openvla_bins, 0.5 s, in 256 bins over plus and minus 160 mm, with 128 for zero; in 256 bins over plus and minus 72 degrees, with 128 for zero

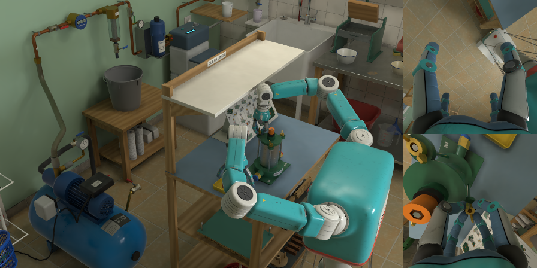R 287 -15 2346, -3 83 56, -54 -49 68, 17, tips 0 -15 123, 16 0 123, 0 16 123, -14 0 123. L 133 181 1867, 0 84 55, 47 -48 74, 126, tips 0 73 123, 73 0 123, 0 -73 123, -73 0 123. Base. Camera 1486, 0 -84 -55

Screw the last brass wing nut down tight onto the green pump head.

128 128 127 125 214 186 36 128 128 128 128 128 128 128 129 128 128 128 128 128 128 128 128 128 128 255 128 128 128 128 128 128 128 128 128 128 128 128 128 128 128
